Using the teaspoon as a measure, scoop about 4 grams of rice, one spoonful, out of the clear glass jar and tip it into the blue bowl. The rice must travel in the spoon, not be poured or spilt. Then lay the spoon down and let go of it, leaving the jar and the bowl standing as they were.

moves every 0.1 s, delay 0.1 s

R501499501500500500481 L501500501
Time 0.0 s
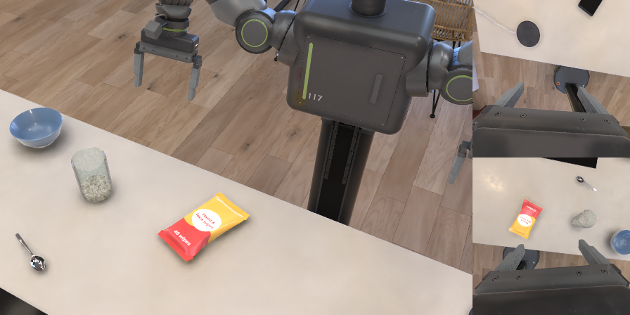C545 R465665467484595475404491527110e455605551 L623680410500600500408500540110e672584447

R497501500500499500500
R492505497500498500500
R483510492499497499500
R475514488499495499500
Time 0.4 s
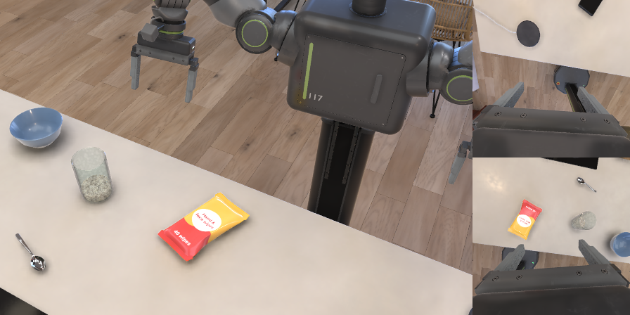C545 R462666466485595474404491525103e454607551 L623680410500600500408500540110e671584447

R469517486499494499500
R465519485498493499500e468561488
R464521484498493499500e469575485
R462522483498493499500
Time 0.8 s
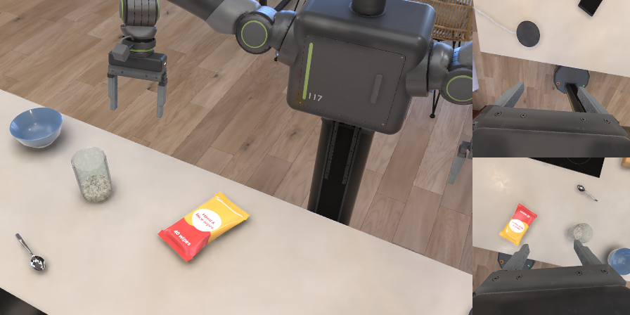C545 R448674459490595471401495515091e441627547 L623680410500600500408500540110e671584447

R462522483498493499500
R464522482497493500500
R464522481498493500500
R463522480498493500500
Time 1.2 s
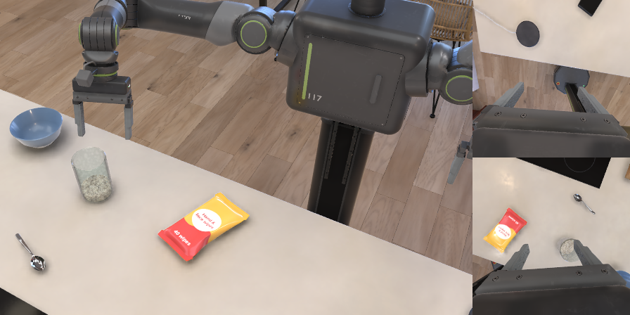C545 R430685451495594467400497505091e434654540 L623680410500600500408500540110e672584447

R464524479498493500500
R464524480499493500500
R465523480499493500500
R465524480499493500500
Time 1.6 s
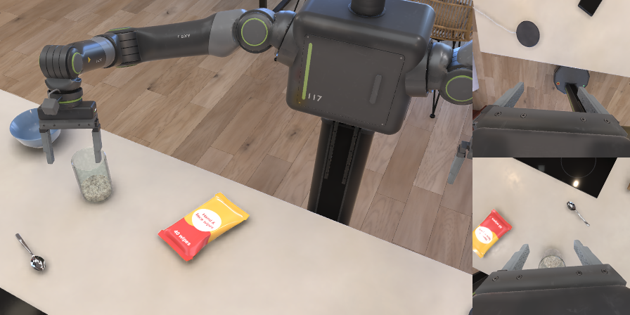C545 R411697441502594465400499492091e434677523 L623680410500600500408500540110e672584447

R465526482500493500500
R465527483500493501500
R466528484499493501500
R467530486499493501500
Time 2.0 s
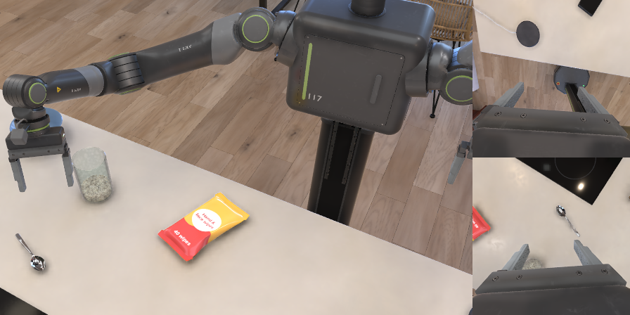C545 R397709435506594465402500483091e435683511 L623680410500600500408500540110e672584447

R472531489500493502500
R478531492501492502500
R486526494501493501500
R495518495500495501500
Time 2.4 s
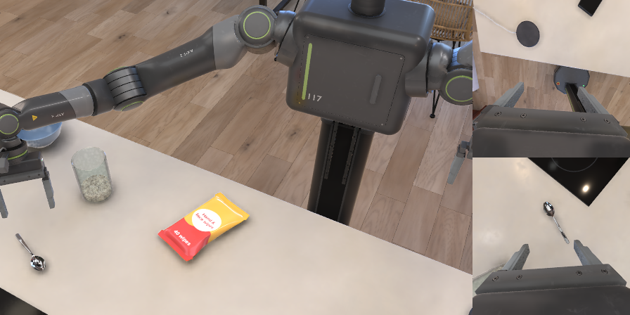C545 R386724431510594467404500471091e437683495 L623680410500600500408500540110e672584447

R500509497500497501500
R501502500
hold
hold
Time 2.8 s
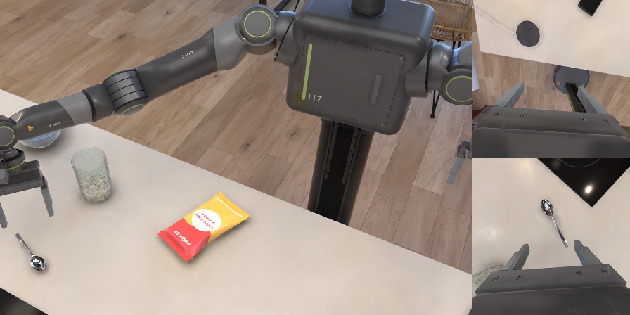C545 R385728429511594468405500467091e439682490 L623680410500600500408500540110e672584447

hold
R502499500
hold
R503497501
R503497501
hold
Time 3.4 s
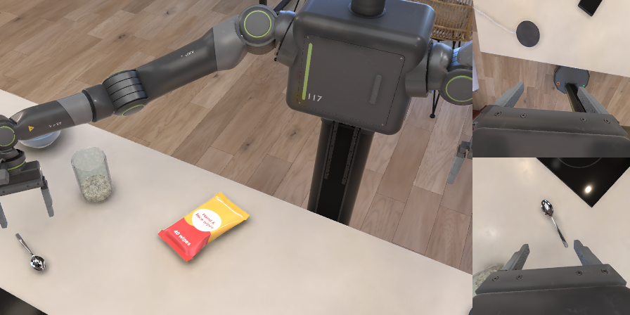C545 R385728429511594468405500468091e439682490 L623680410500600500408500540110e672584447

hold
R503504499
R504510497500499500500
R504516496
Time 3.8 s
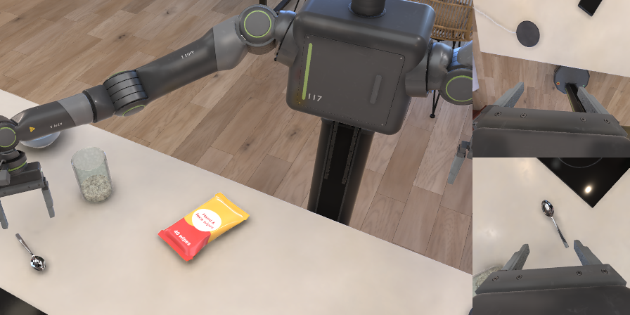C545 R386729429511594468405500467091e439682490 L623680410500600500408500540110e672584447

R504517494
R505515495
R505512497
R503510498
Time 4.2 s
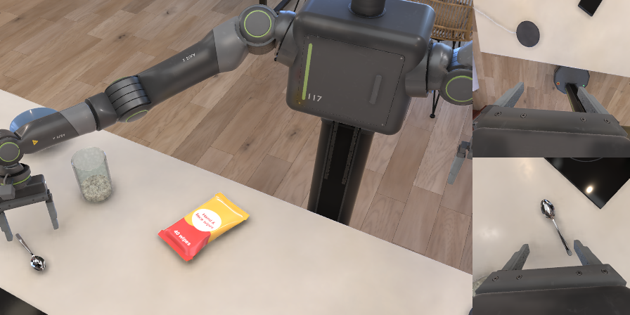C545 R387737426511594468406500467091e440684486 L623680410500600500408500540110e672584447

R502508498
R503506498
R503505499
hold
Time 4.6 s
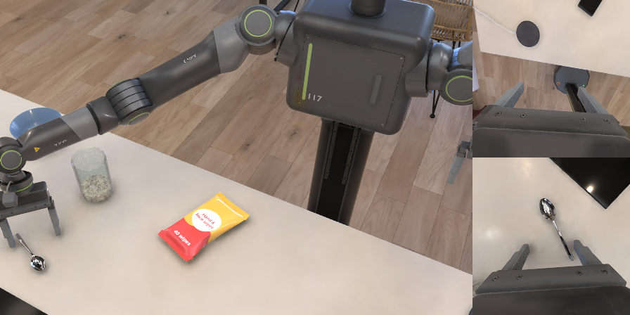C545 R387740425511594468406500467091e442684484 L623680410500600500408500540110e672584447

hold
hold
R502501500500500500492
hold
hold
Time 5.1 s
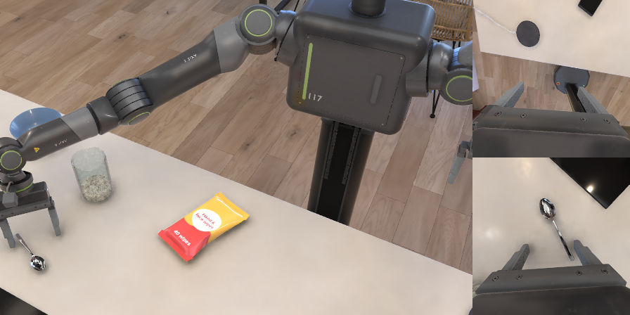C545 R387740425511594468406500467091e442684483 L623680410500600500408500540110e672584447

hold
R502500501
R502500501500500500492
hold
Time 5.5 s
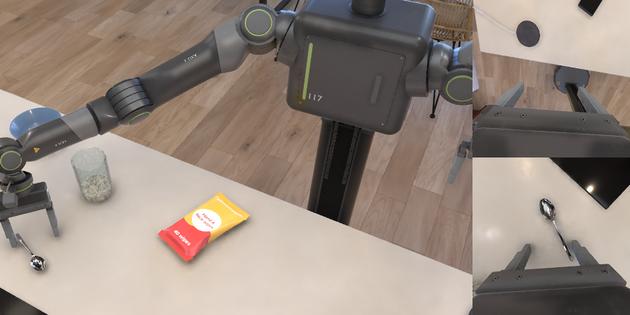C545 R387740424511594468406500467083e442684483 L623680410500600500408500540110e672584447

R502500501499500500492
hold
R502501501500500500492
hold
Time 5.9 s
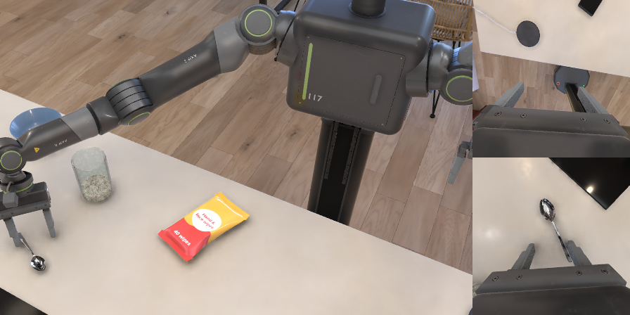C545 R387740424512594467406500466061e442684483 L623680410500600500408500540110e672584447

R501501501500500500492
hold
R502501502500500500492
hold
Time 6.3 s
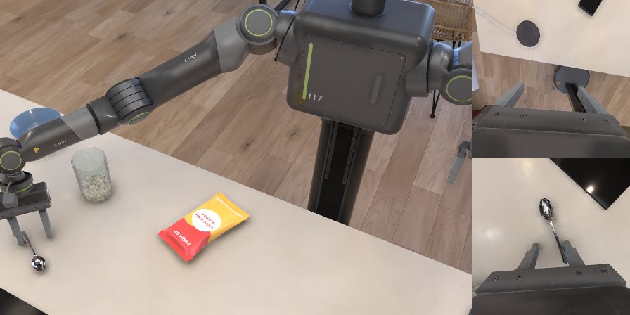C545 R387740424512594468406500466045e442684483 L623680410500600500408500540110e672584447

R501501501500500500492 L501499501
hold
R502501501500500500492
hold
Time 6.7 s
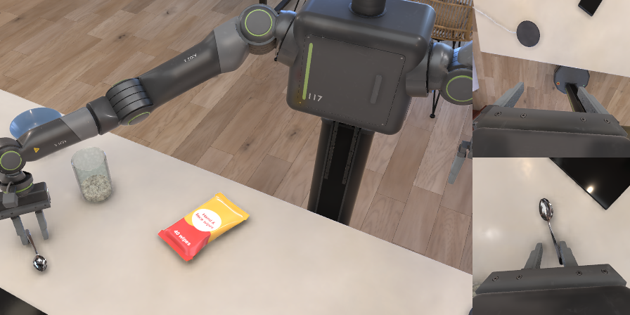C545 R387740424512594468406500466029e442684483 L623680410500600500408500540110e672584447

R501501502500500500492
hold
R502501502500501500492
hold
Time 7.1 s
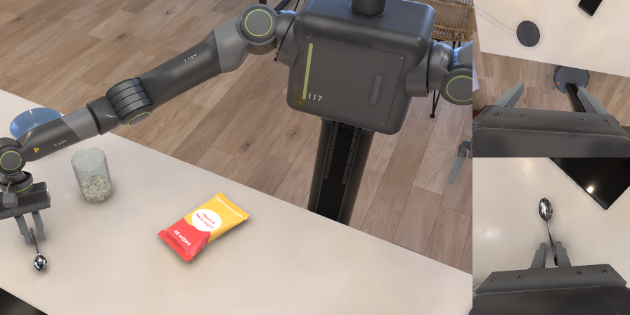C545 R387740424512594468406500466020e442683483 L623680410500600500408500540110e672584447

R501501501500500500495
hold
R502501501500500500497
hold
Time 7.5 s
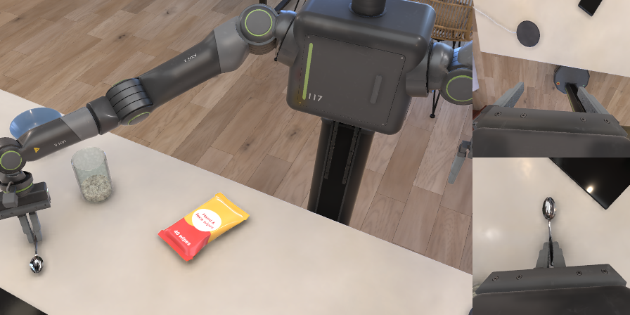C545 R387740424511594468406500467007e442684483 L623680410500600500408500540110e672584447

hold
R501501502500500500519
hold
hold
hold
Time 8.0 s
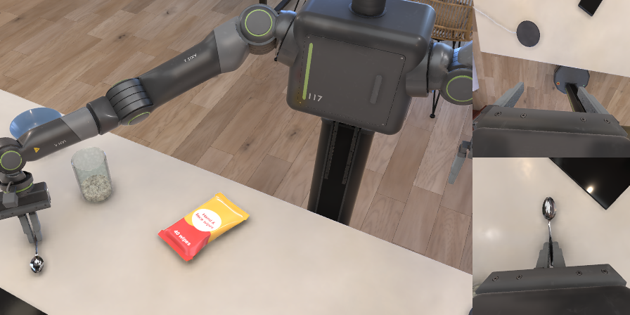C545 R387740424512594467406500466007e442684483 L623680410500600500408500540110e672584447

R501501501
hold
hold
hold
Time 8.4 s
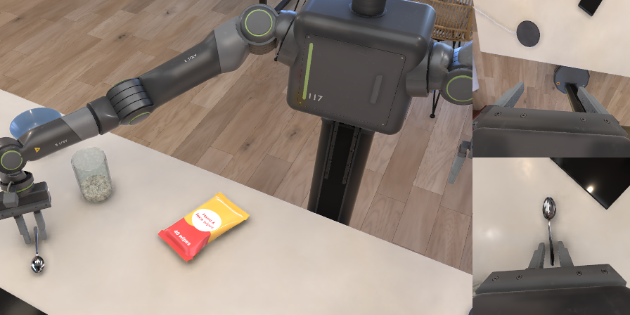C545 R388740425512594468406500467025e442684483 L623680410500600500408500540110e672584447

R501493501500500500492
R501487501
R501487500500502500500
R503491501500504500500
